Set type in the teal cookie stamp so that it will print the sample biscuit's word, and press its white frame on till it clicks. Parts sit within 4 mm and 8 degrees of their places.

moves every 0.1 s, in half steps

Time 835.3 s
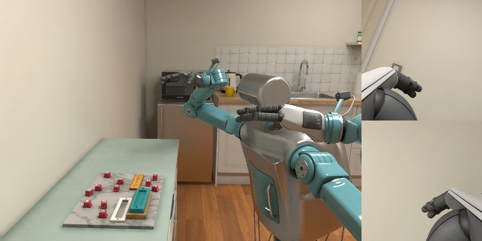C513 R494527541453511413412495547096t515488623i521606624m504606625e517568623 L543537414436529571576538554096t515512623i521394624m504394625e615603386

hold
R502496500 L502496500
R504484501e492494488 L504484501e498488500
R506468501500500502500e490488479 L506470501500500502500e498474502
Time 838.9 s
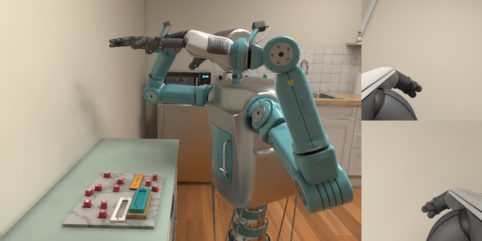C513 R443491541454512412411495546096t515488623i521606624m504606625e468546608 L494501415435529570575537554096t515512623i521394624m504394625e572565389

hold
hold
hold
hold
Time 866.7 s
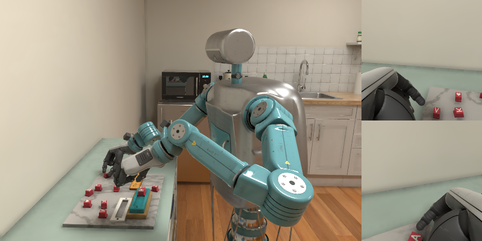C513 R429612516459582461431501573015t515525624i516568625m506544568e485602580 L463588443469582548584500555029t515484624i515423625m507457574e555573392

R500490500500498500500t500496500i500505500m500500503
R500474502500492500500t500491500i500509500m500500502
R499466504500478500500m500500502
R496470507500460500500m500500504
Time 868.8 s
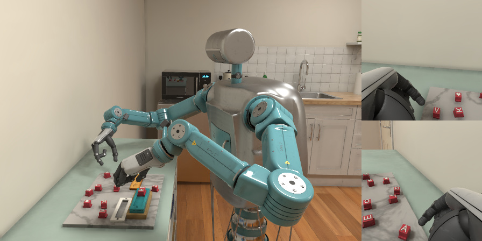C513 R427605526539582458427500432029t515516624i516577625m506544575e478582610 L463588443469582548584500555029t515484624i515423625m507457574e555573392

R502506474t500504500i500498500
R502510451500498500500t500506500i500495500
R502520445500498498500
R501530457t500505500i500495500
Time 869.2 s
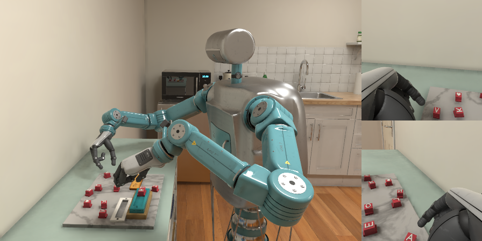C513 R428607518540582458427500431022t515521624i516573625m506544575e476583604 L463589443469582548584500555029t515484624i515423625m507457574e555573392

R501532478t500504500i500495500
R500528492t500504500
R500518500t499504500i499495500
Rt499504500i499495500
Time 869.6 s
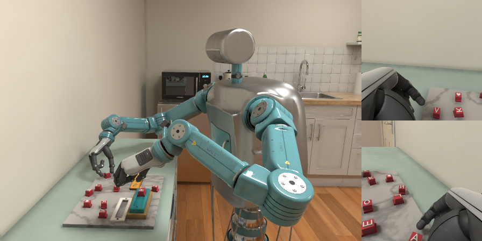C513 R428613515540582458427501431015t515525624i516568625m506544575e476585602 L463588443469582548584500555029t515484624i515423625m507457574e555573392

Rt500504500i500495500
Rt500505500i500494500
Rt500505500i500495500
Rt500504500i500495500
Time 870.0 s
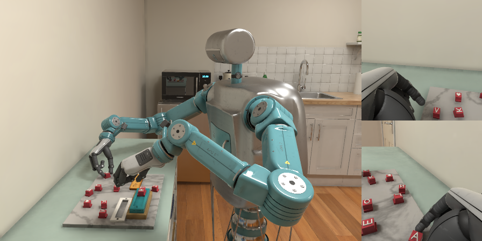C513 R428613515540582458427500431007t515530625i515562626m506544575e476586602 L463588443469582548584500555029t515484624i515423625m507457574e555573392

Rt500500499i500498500
Rt501504498i501495498m500500499
Rt501509497i502491496m500500497
Rt501513497i502488496
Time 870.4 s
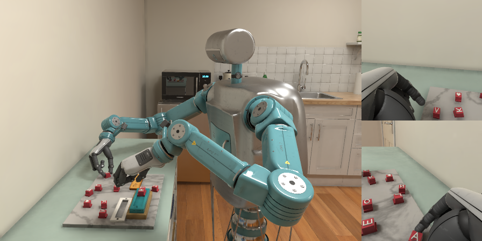C513 R428613515540582458427500431006t515531624i516560625m506544574e476586602 L463588443469582548584500555029t515484624i515423625m507457574e555573392

Rt501512497i502490497m500500497
Ri501490497m500500497
Rm500500497
R500482498m500500497
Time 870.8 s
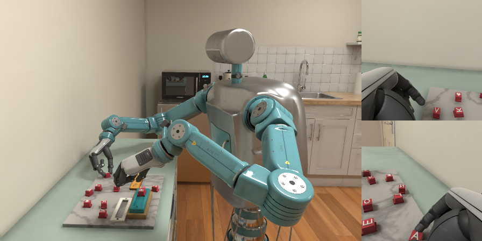C513 R428613515540582458427500431005t515532624i516560625m507544570e476586602 L463588443469582548584500555029t515484624i515423625m507457574e555573392

R500450498500502500500
R514434485500510500500m500500497
R536440459500520500500
R555460434500528500500
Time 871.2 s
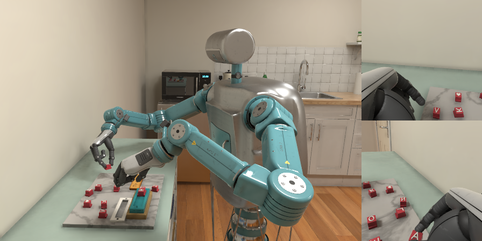C513 R431602511537582456423500437005t515532624i516560625m507544567e475583603 L463588443469582548584500555029t515484624i515423625m507457574e555573392

R565480420500534500500m500500497
R570494415500538500500
R570498413498542500500
R570496413498544500500m500501498
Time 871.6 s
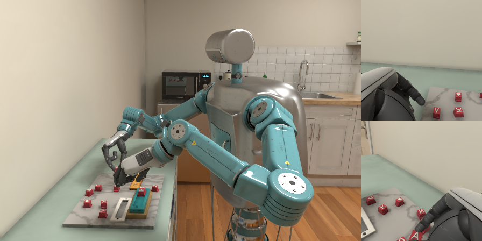C513 R444599494523582448409500459005t515532624i516560625m507544564e475587594 L463588443469582548584499555029t515484624i515423625m507457574e555573392

R570496415500546500500
R570496415500544500500
R568496413500542500500e517514377
R566502416500536500500e524506380
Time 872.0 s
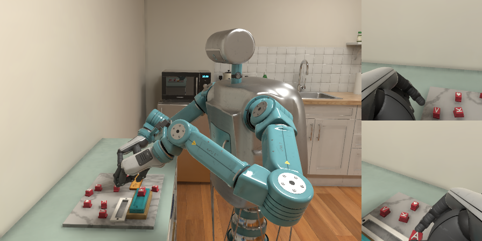C513 R458598475507582443401501490005t515532624i516560625m507545563e478593571 L463588443469582548584500555029t515484624i515423625m507457574e555573392

R562510423500530500500e529502396
R547522443500520500500e517494430
R525532469500510502500e504492472
R506530491
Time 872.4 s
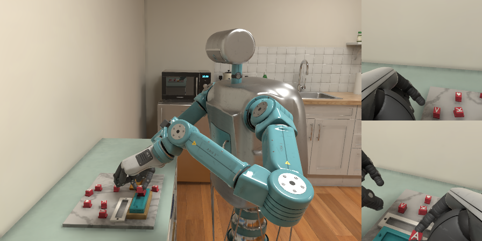C513 R468602463497582442400500505005t515532624i516560625m507545563e482592556 L463589443469582548584500555029t515484624i515423625m507457574e555573392

R500516500500500500500
hold
R500500500
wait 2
R502502502
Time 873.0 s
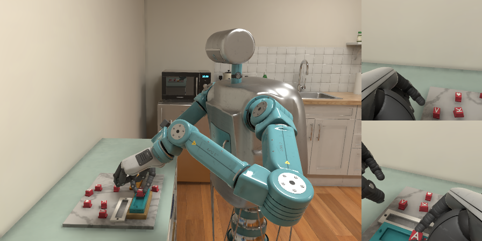C513 R468604463497582442400500505005t515532624i516560625m507545563e482593556 L463588443469582548584500555029t515484624i515423625m507457574e555573392

R501504504
R499508504
R500510502
R500510502
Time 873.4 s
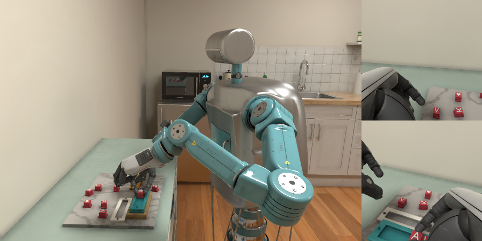C513 R468606464497582442400500505005t515532624i516560625m507545563e482594557 L463588443469582548584500555029t515484624i515423625m507457574e555573392

R500508502
R500506500500498500500
hold
hold
R500498500t501508498i501492498
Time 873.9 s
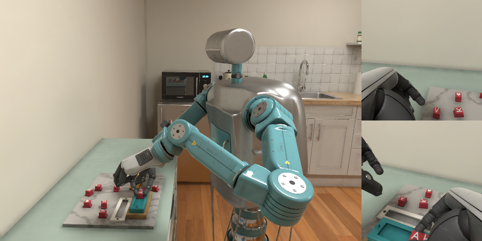C513 R468607464497582442400500505005t515532624i516560625m507545563e482594558 L463588443469582548584500555029t515484624i515423625m507457574e555573392

Rt500503499i500497499
R500496500t500499500i500501500
Ri500501500
Rt500498500i500502500
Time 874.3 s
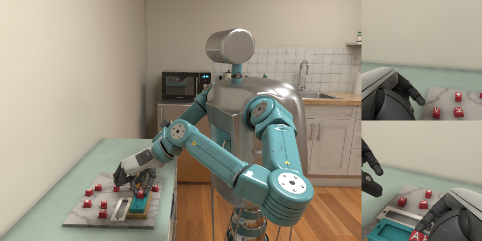C513 R468606464497582442400500505008t515531624i515562625m507545563e482594558 L463588443469582548584500555029t515484624i515423625m507457574e555573392

Rt500498500i500502500
Rt500495500i500505500m500500502
Ri500505500
Rm500499507
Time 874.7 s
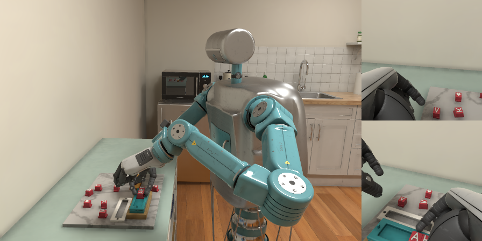C513 R468606464497582442400500505014t515527624i515566625m507545564e482594558 L463588443469582548584500555029t515484624i515423625m507457574e555573392

hold
R493486505500502500500t500496500i500505500m499500506
R483464511500504500500t500491500i500509500m499500502
R460462522500508500500m500500502
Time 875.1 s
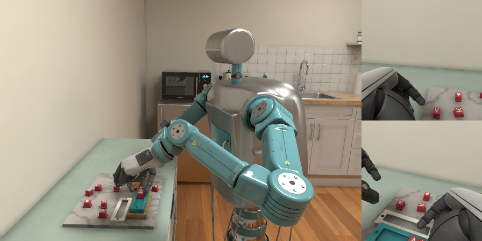C513 R466603465496582442400500506020t515523624i516572625m506544571e481593557 L463588443469582548584500555029t515484624i515423625m507457574e555573392

R434482539498516500500m500500502e479488528
R415504551498522500500t500497500m500499504e481494541
R408514554498526502500e487498542
R411516552498526502500
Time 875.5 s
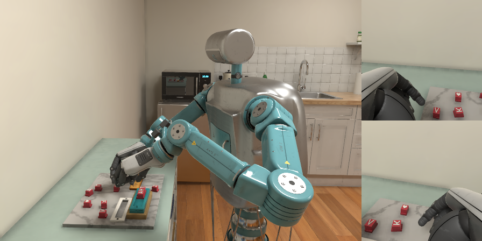C513 R450602474488581442402500520028t515517624i515577625m506543574e478591564 L463588443469582548584500555029t515484624i515423625m507457574e555573392

R413516551498524502500
R423516544498520500500
R439512536498514500500
R460506524500508502500
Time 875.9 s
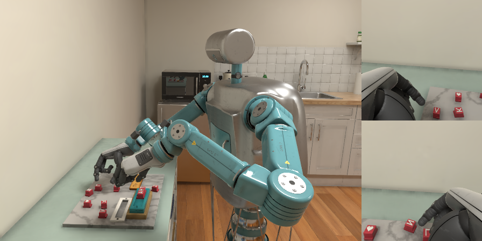C513 R434605483480580443406501534028t515516624i515577625m506543575e477591570 L463589443469582548584500555029t515484624i515423625m507457574e555573392

hold
hold
R500500500
hold
R497500497t500503500i499497500
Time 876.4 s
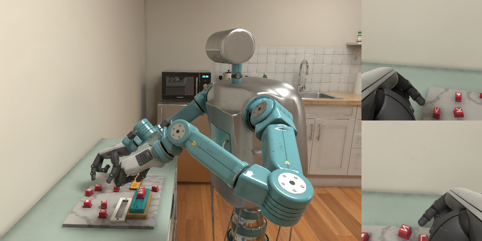C513 R431605485479580444406500535028t515516624i515577625m506543575e477591571 L463588443469582548584500555029t515484624i515423625m507457574e555573392

R478504487t500505500i499495500
R460508477t500505500i500495500e490484479
R455518474t500504500i500494500e492484480
R464528480t500504500i500494500
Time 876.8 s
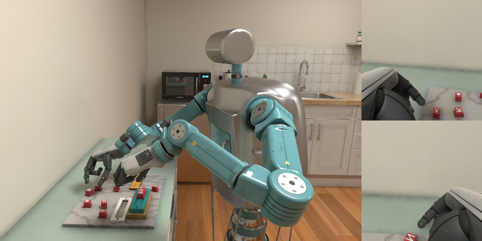C513 R425607481479580444406500535021t515521624i515572626m506543574e475589568 L463589443469582548584499555029t515484624i515423625m507457574e555573392

R480532489i500494500
R495528497t500503500i500494500
R500518500t500503500i500494500
R500506500t500504500i500494500
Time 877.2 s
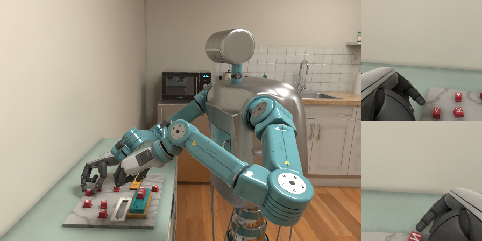C513 R422613480479580444406500535014t515525624i515565626m506543574e477590567 L463588443469582548584500555029t515484624i515423625m507457574e555573392

Rt500504500i501494500
Rt500504500i501494500
Rt500504500i501494500
Rt500504500i501494500
